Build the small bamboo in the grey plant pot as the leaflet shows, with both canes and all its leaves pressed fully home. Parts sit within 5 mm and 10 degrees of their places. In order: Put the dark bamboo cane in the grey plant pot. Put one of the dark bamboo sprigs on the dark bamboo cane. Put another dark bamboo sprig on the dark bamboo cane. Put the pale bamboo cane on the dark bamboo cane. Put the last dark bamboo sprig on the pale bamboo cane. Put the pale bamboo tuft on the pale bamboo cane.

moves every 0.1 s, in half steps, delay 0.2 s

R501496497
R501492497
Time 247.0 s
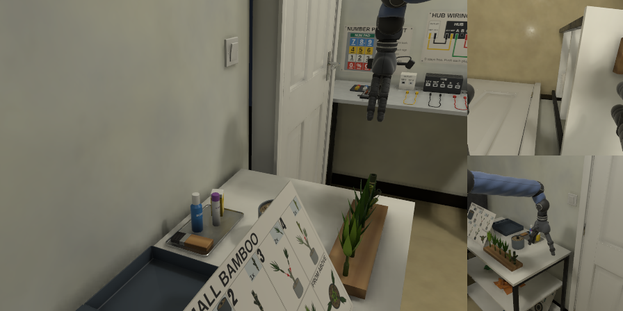C522 R615582557499600499459499409152t500408677i515590678m485590678e706469500

R501480497e496490505
R502464496e496472505
R502448496e496458505
R502440496e495456503
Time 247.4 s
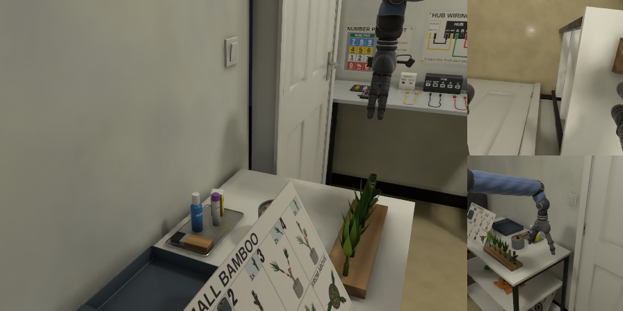C522 R615579557499600499459499409152t500408677i515590678m485590678e706465499

R501442497e495456503
R501448497e495458503
R501454497e494462506
R501454497e496462505
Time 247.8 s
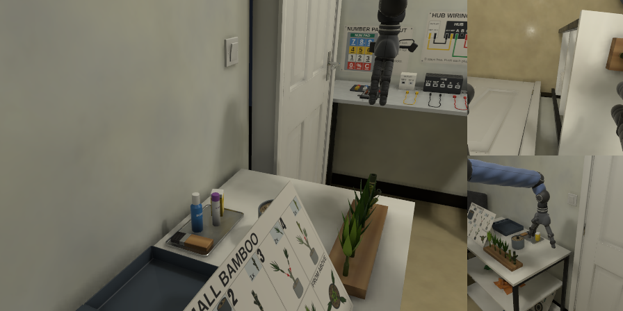C522 R615568557499600499459499409152t500408677i515590678m485590678e706455499

R501452497e496462505
R501456497e496464505
R501470497e495472508
hold
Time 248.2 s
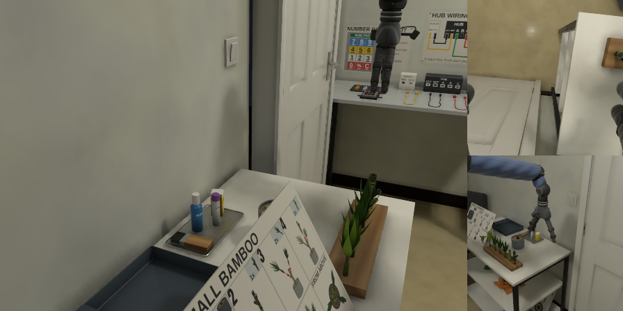C522 R615558557499600499459499409152t500408677i515590678m485590678e706446499

R502496496
hold
hold
hold
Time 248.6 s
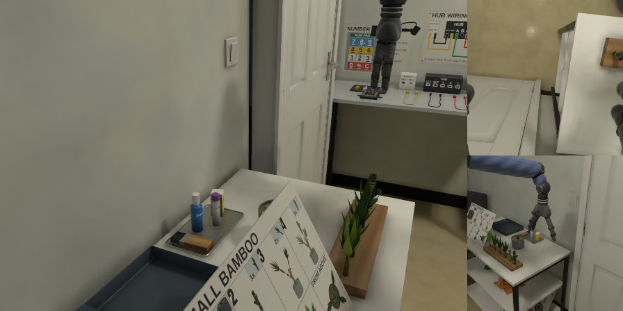C522 R615558557499600499459499409152t500408677i515590678m485590678e706444500

B499501502
B496506510
B491515523
B485524538
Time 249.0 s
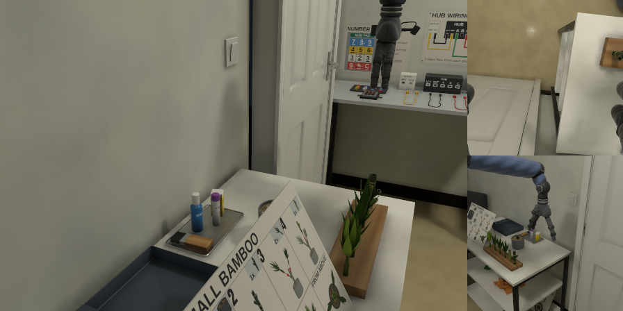C522 R613558556499600499460499408152t500408677i515590678m485590678e704443499

B479532551
B475539562
B471544570
B469546574
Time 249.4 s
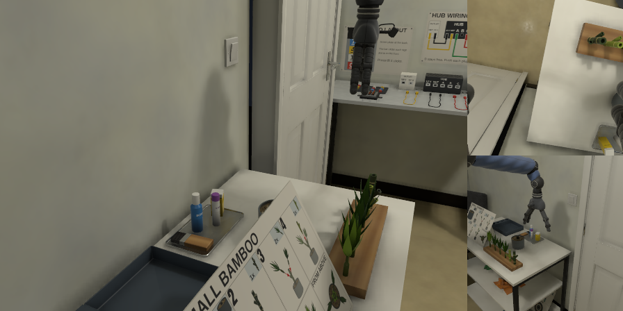C522 R583557531500600499474499404152t500408677i515590678m485590678e683443488

B469547575
B470545573
B472542567
B476536558
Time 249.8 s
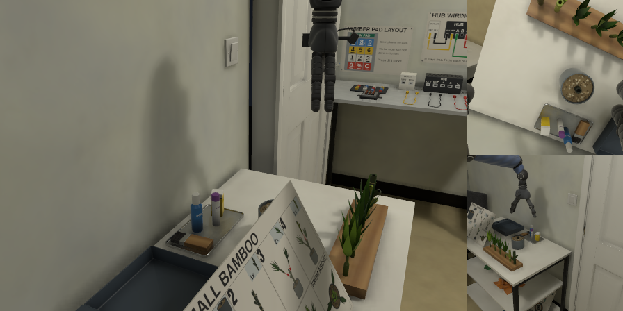C522 R546557487500600499495499400152t500408677i515590678m485590678e652443466

B482529546
B488520532
B494511517
hold
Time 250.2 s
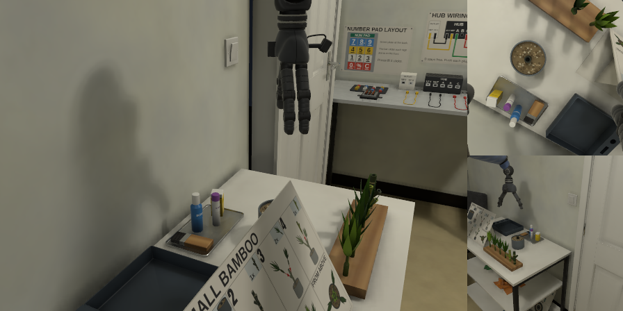C522 R528557455500600499508499400152t500408677i515590678m485590678e634444448

hold
hold
hold
R526502507500496500500t500501500i500499500m500499500e509484492 B500500500
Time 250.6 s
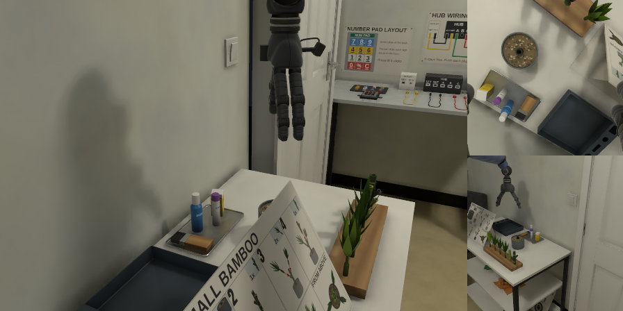C522 R526558453500600499509499400152t500408677i515590678m485590678e633444447

R549514528500490500500t500510500i500490500m500490500e527480494
R574522547501482502500t500512500i500488500m500488500e550496508
R588530558501474502500t500511499i500489499m500489499
R599536564500466500500t500508499i500490499m500490499
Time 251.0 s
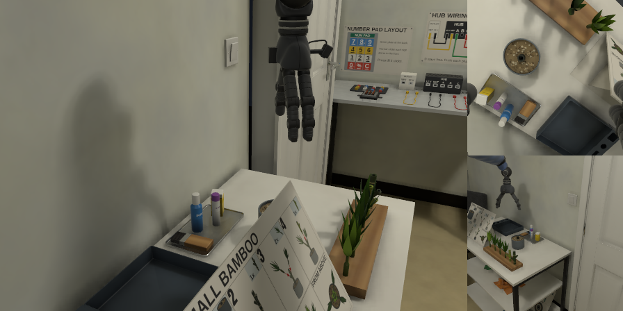C522 R534561458500600499516499401142t500417677i515581679m485581679e640440446

R605536566502462499500t500507500i500489500m500489500
R605534566502458499500t500506500i500488500m500488500
R606534565502456499500t500506500i500488500m500488500e556486495
R606536565502454499500t500507500i500488500m500488500
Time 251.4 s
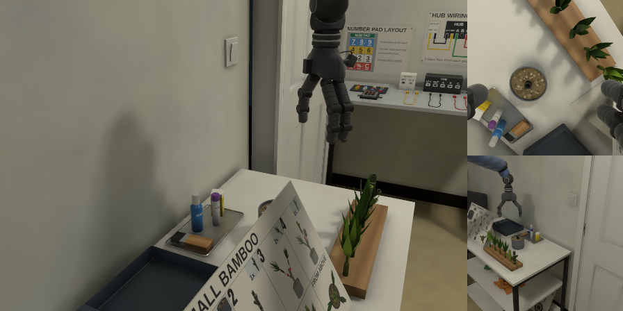C522 R555569472499600499543499410119t500426677i515568678m485568678e656440448

R606536567502454499500t500508500i500488500m500488500
R604536568502456499500t500508500i500488500m500488500
R604536568502460499500t500509500i500488500m500488500
R601534563503464501500t500509500i500488500m500488500
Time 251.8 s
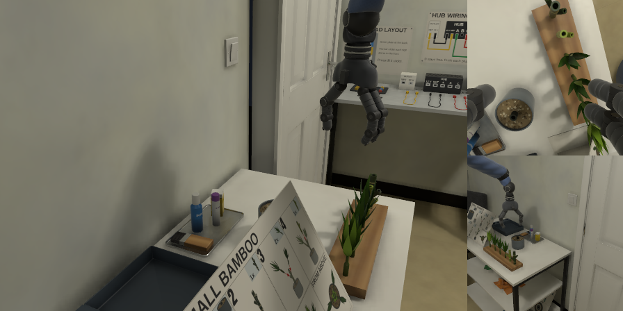C522 R576578486500600499570499428096t500435677i515554678m485554678e667436445

R595534558503470501500t500510500i500488500m500488500
R579534549502478499500t500510500i500488500m500488500
R559538536500486500500t500510500i500488500m500488500
R534542519t500512500i500488500m500488500
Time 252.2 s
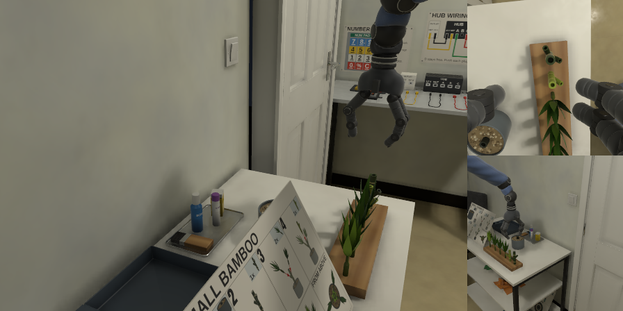C522 R596586498500600500584500446071t500446677i515540678m485540678e673435444

R514542507502498499500t500512500i500489500m500489500
R502524499t500512500i500495500m500495500
R501506497t500512500i500496500m500496500
Rt500512500
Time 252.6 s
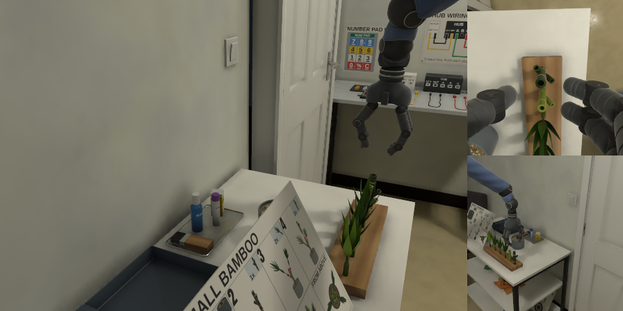C522 R600594501500600499586500449044t500460677i515527678m485527678e673439446

Rt500506498i500493498m500493498
Rt500503500i500499500m500499500
Rt500506498i500496499m500496499
Rt500516495i500490497m500490497
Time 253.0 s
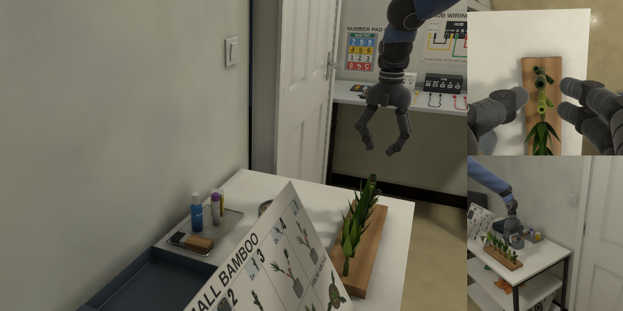C522 R600594501500600500586500448030t500471676i515523677m485523677e673439446

R502496496t500501500i500500501m500500501
Rt500497502i500505501m500505501
hold
hold
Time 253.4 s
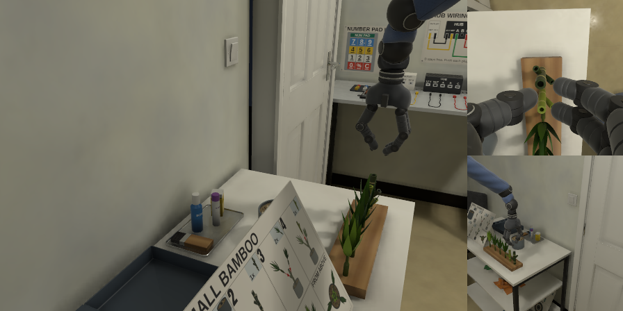C522 R600594501500600500586500448023t500476675i515521677m485521677e673439446

hold
R493514497t500499500
R483534496499500503500
R482550498
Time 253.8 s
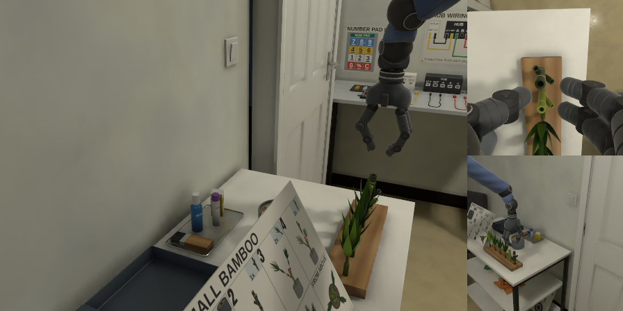C522 R599595501500600500586500448030t500474676i515526678m485526678e673440447

R487554499
R492556495
R495550496
R498540497
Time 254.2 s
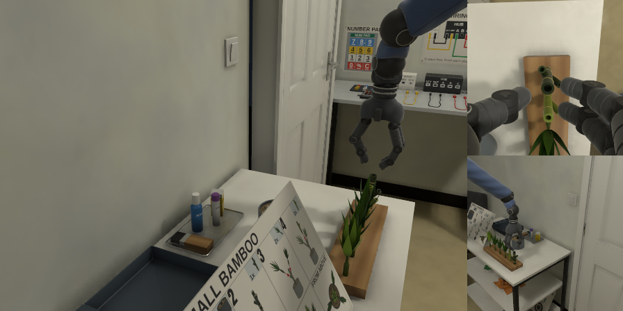C522 R596607501499600499586500448030t500473676i515526678m485526678e669447452

R502530499
R503520498
R503512498
hold
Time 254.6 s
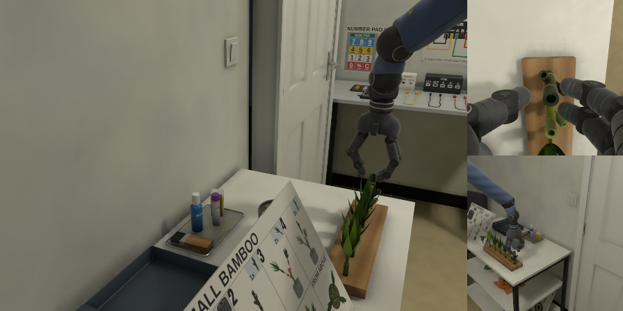C522 R596615500499600499586500448030t500473676i515526678m485526678e667452454

hold
Rt500504500i500497500m500497500
Ri500496500m500496500
Rt500504500i500496500m500496500
Rt500504500i500496500m500496500
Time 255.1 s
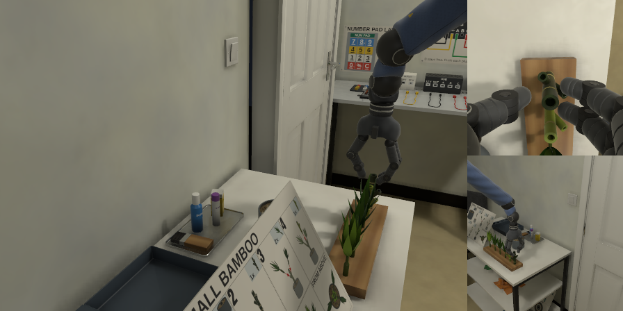C522 R596615500499600500586501448028t500475676i515525678m485525678e667453454

Rt500504500i500496500m500496500
Rt500504500i500496500m500496500
Rt500504500i500496500m500496500
Rt500504500i500496500m500496500
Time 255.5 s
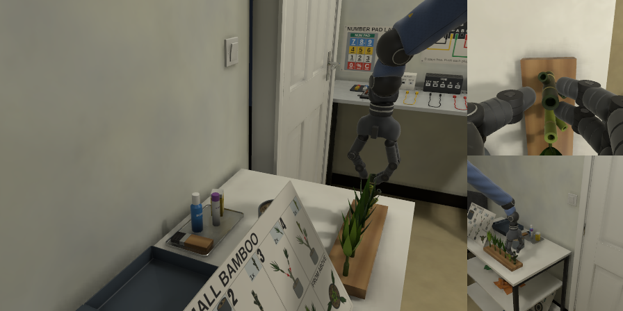C522 R596615500499600500586501448018t500480676i515520678m485520678e667453454

Rt500504500i500496500m500496500
Rt500504500i500496500m500496500
Rt500499500i500496500m500501500
Rt500499500i500496500m500501500
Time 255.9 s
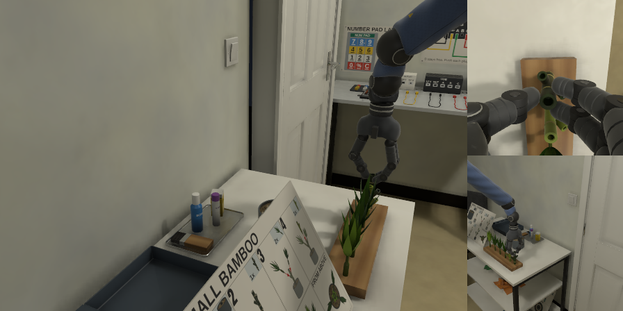C522 R596615500499600500586501448009t500484676i515515678m485516678e667453454

Ri500495500
Ri500495500
Rt500504499i500499499m500497499
Rt500507497i500498498m500495498
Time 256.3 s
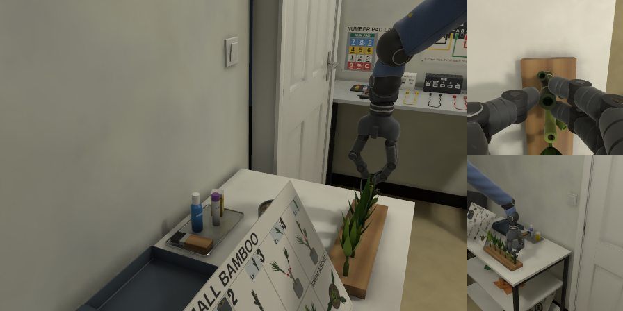C522 R596615500499600500586501448009t500483677i515512678m485517678e667453454

hold
R502492499t500506498i500496499m500495499
R502484499t500506498i500495498
R502472499t500507498i500494498m500493498
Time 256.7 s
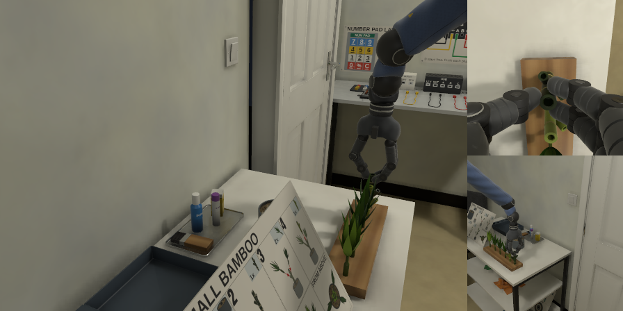C522 R596615500499600500586501448006t500485676i515511677m485515677e667452454

R501464497
R502456499t500508497
R503456498
R503470498
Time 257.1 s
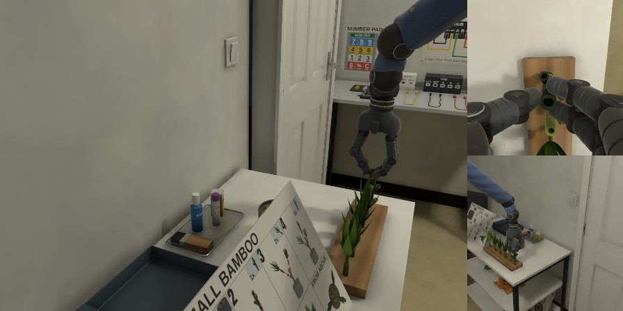C522 R595610500499600500586501448005t500486676i515510677m485515678e668448452

R501486497
hold
hold
R494470494500502500500
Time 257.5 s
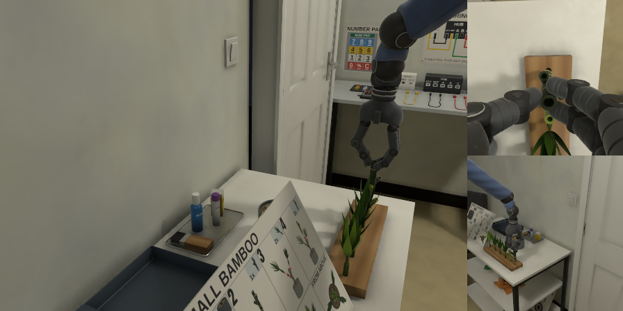C522 R596605500499600500586501448004t500486676i515510677m485515678e669446451

R483440489500508500500
R466418481500518500500i500495498m500492497
R449416473498528501500m500493497
R429422468498538501500t500508497i500494498m500492497
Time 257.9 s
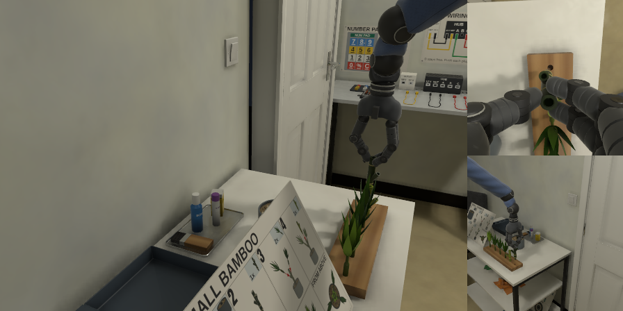C522 R593598499499600500584501445004t500486676i515510677m485515678e670442448

R413434466498546501500t500510496i500493497m500491496
R402454459497552499500t500511495m500490496
R394472454497556499500
R390484452500556500500t500510496i500495498m500489496
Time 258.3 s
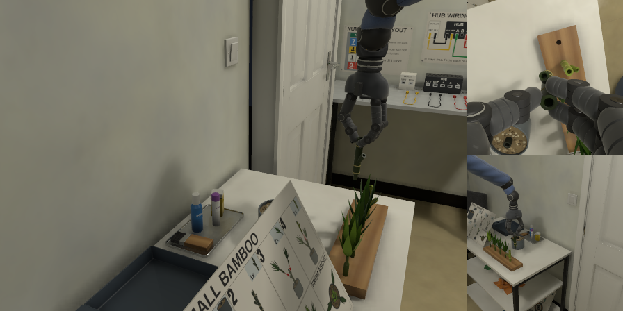C522 R577583493498600499564501423003t500486676i515509677m485515678e666442449

R390492452500556500500
R392496451498554501500
R395500452498550501500
R408500457498540501500e428564521
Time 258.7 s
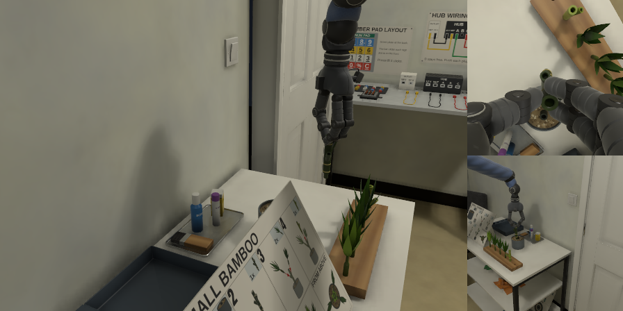C522 R554580484499600499528500404002t500487676i515508676m485515678e653453454

R421500463500530500500e437568520
R434504469501522502500e443560515
R442514473501518502500
R458526480498512501500e451522498
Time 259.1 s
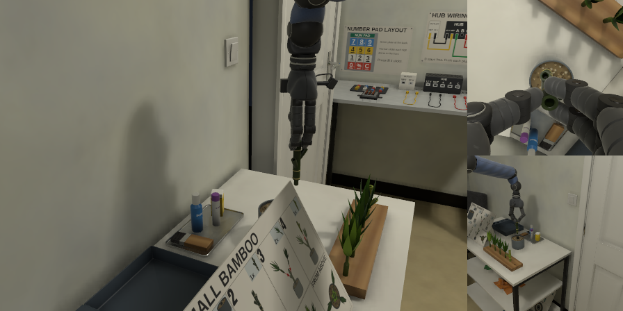C522 R535581476499600499501499400002t500487676i515508676m485515678e639465458

R481534489t500506498i500499500m500491497e466514498
R497528495501500502500t500507497i500498500m500490496e484512501
R503512498t500509496i500497499m500489495
Rt500506498i500498500m500491497
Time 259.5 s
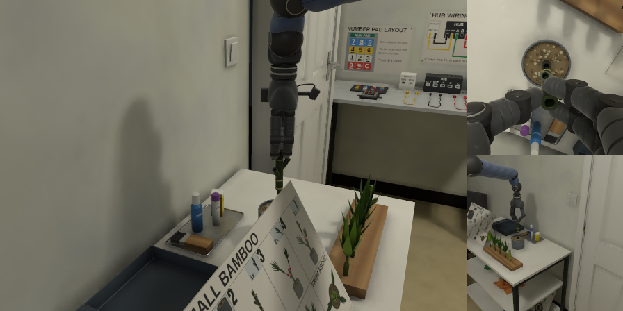C522 R528587473499600498494498400003t500487676i515508677m485515678e633467458

hold
Rm500491497
Rt500507497
hold
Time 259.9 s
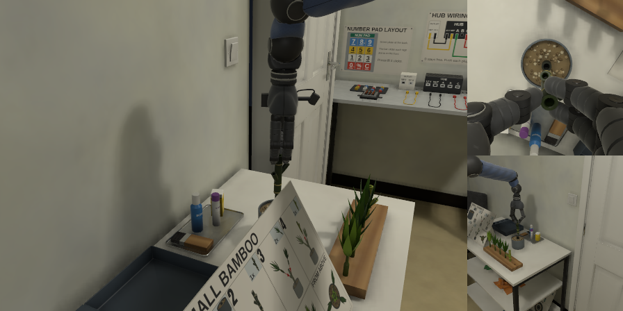C522 R528588473498600499494499400003t500486676i515508677m485515678e633467458

R505496497
hold
hold
hold
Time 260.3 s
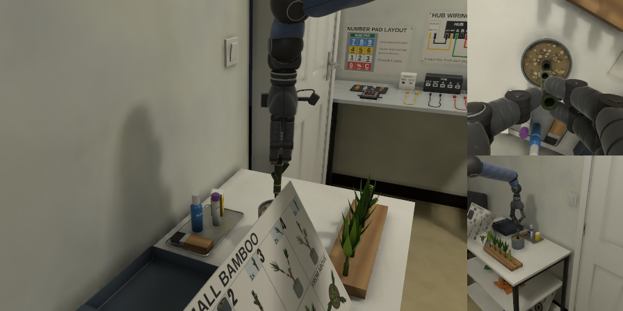C522 R528588473498600499494499400003t500487676i515508677m485515678e633467458

R504498499
R507502500499498498500
R509506499496498498500
R507506500496498498500
R507506500498498497500
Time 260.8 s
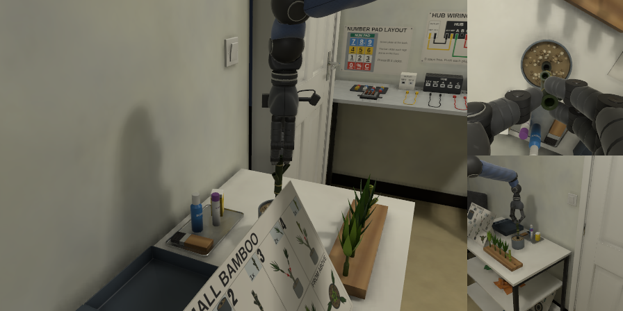C522 R528589473499600498495498400003t500487676i515508677m485515678e633468458

R508506497
R505506497
R503506498
R503508498
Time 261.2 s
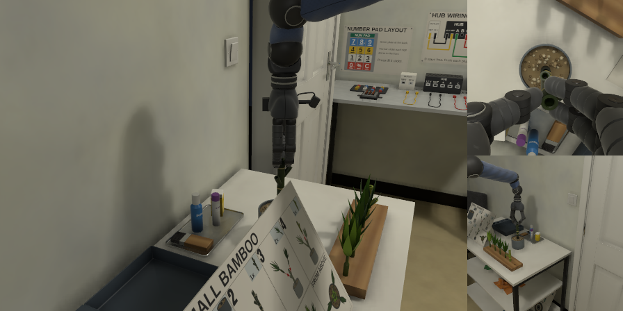C522 R529591473501600497496497400003t500487676i515508677m485515678e632468458

R503508498
R503508498
R503510498m500490496
R503514498t500508497i500497498m500489495
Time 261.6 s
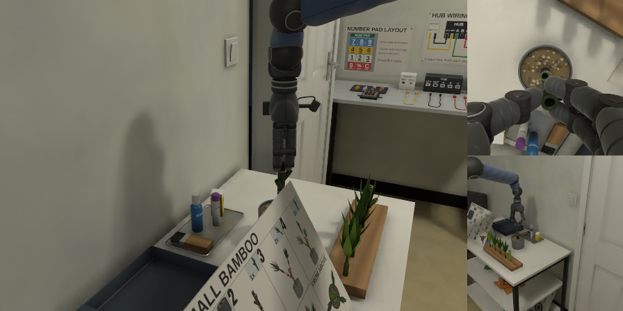C522 R529593473501600497496497400002t500487676i515508677m485515678e632470458

R503518498m500488495
R504520499t500509496i500497498m500487495
R504524499t500510496i500494498m500490498
R504496499m500491498
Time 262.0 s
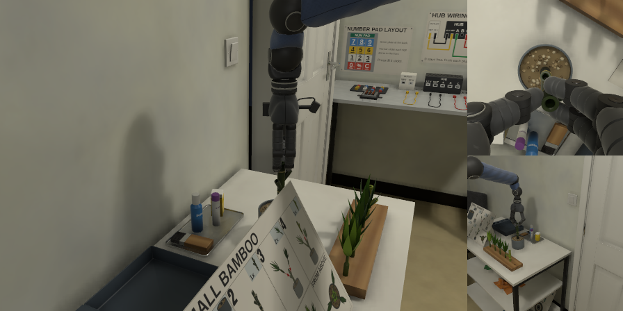C522 R529594473500600497496497400001t500487675i515508676m485515677e631470458

hold
hold
hold
hold
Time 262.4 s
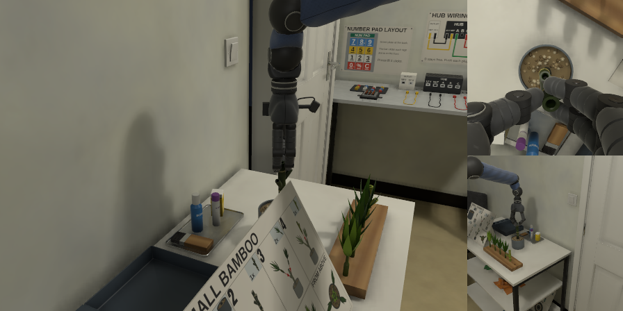C522 R529594474501600497496497400001t500488675i515507677m485516678e631470458

R502498496
R503494498
R503490498m500489496
R503484498t500507497i500496498m500490496
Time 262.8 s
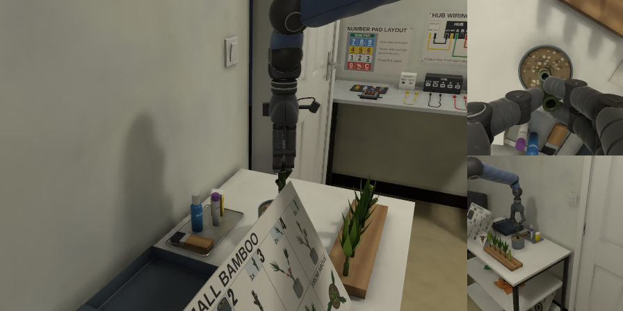C522 R529594473501600497496497400001t500488675i515507677m485516678e631470458

R502480496t500505498i500498499m500491497
R502482496
Rt500506498
Rm500492497
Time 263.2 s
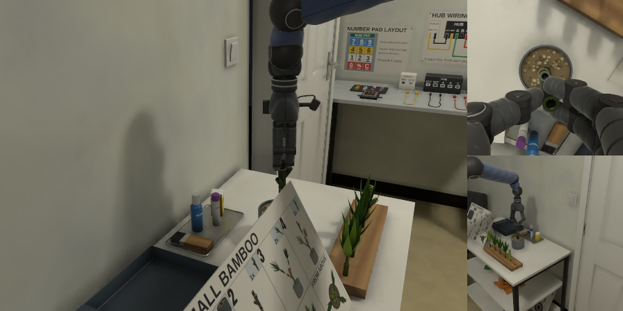C522 R529592473501600497496497400002t500487675i515507677m485516678e632468458

hold
hold
R504498499497500502500
R506502501494500506500
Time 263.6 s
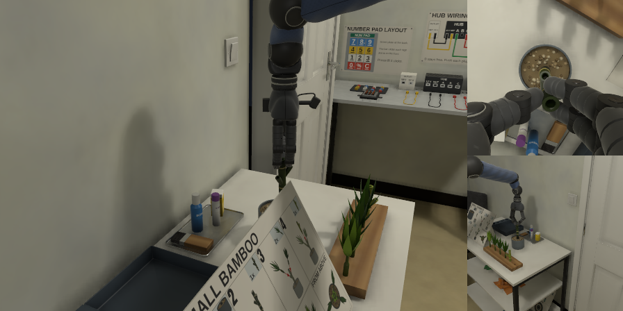C522 R529591473501600497496497400002t500487676i515507677m485516678e632468458

R504506502493500507500
R503508501494500506500
R502510499498500504500
R502508496
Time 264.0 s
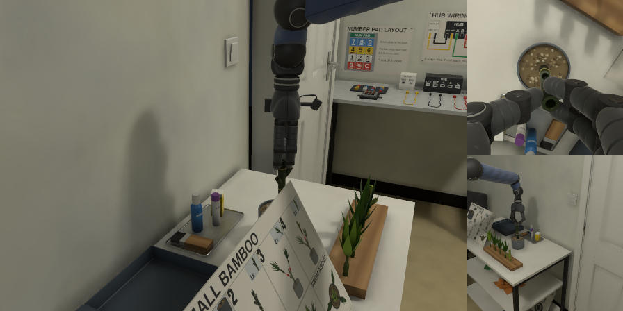C522 R529593474497600492496492400002t500487676i515507677m485516678e636472460

R503506498
R503510498t500507497i500497499m500491497
R503514498t500509496i500496498m500490496
R504518499t500510496m500489496
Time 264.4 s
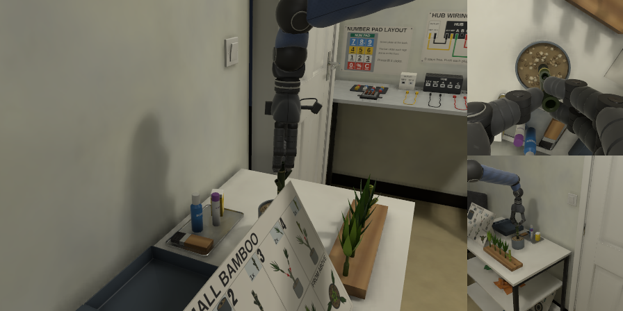C522 R529594474496600492496492400001t500487676i515507676m485515678e636473460

R504522499
R504526499i500495498m500490497
R503498498
hold
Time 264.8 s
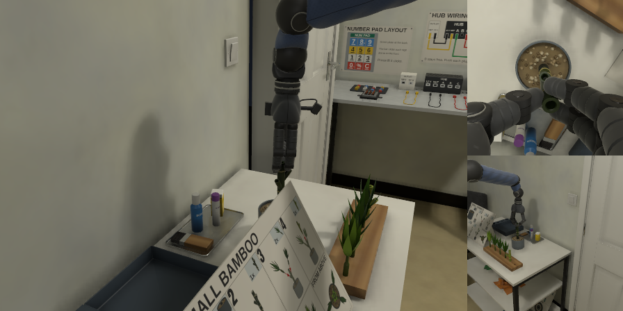C522 R529595474496600492496492400001t500488675i515508675m485515677e635474461

hold
hold
hold
hold
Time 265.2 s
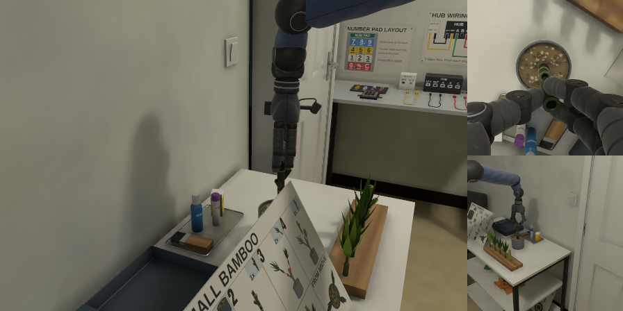C522 R529594474496600492496492400001t500488675i515508676m485516678e636473460

R505494497
R505488497
R503482498
R503478498t500505498i500497499m500492497
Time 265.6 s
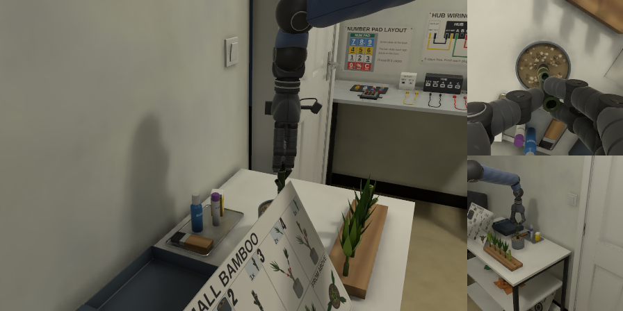C522 R529594474496600492496492400001t500488675i515508676m485516678e636473460

hold
R502492496
hold
hold
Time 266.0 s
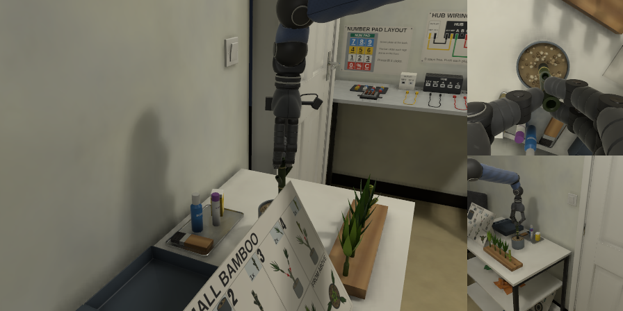C522 R529591474496600492496492400002t500488676i515508676m485516678e637471460

hold
R503500498499502503500
R503504498499502506500
R504508499499502506500
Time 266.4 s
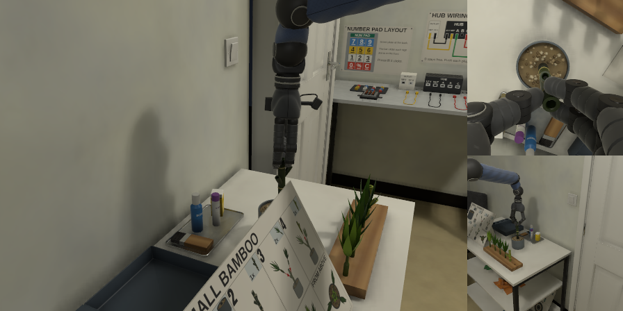C522 R529592474496600492496492400002t500488676i515508676m485516678e637472460

R502508499499502503500
R503510498
R502510496
R503508498
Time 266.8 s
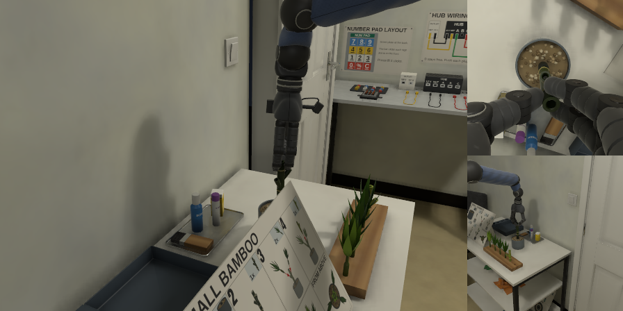C522 R529594474493599492495491401002t500488676i515508676m485516678e639474461

R503508498
R503508498
R503510498t500507497i500496499m500491497
R502512499t500508496i500495498m500490496
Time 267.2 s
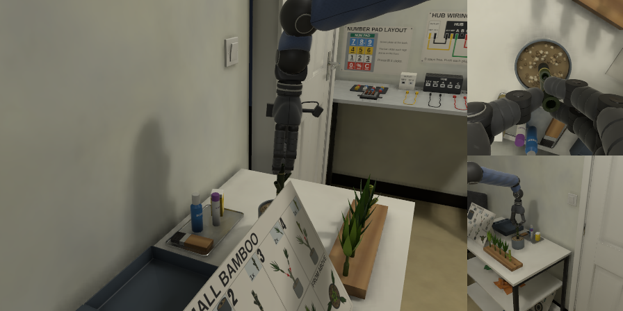C522 R529596474493599492495491401002t500487676i515508676m485516678e639476462

R503512498t500509496i500494498m500489496
R503512498
R503514498i500495498
R502516499
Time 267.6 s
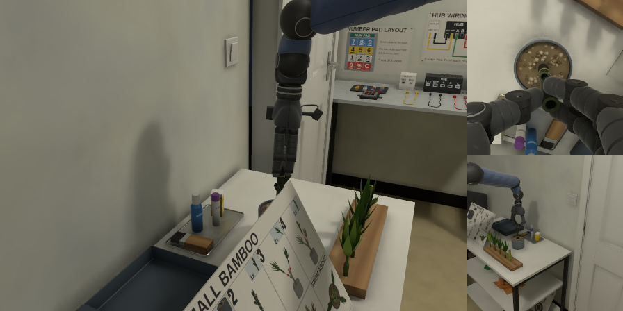C522 R529598474493599491495491401001t500488675i515507676m485515678e638477462

R502516499
R504514499
R504516499
R503518498
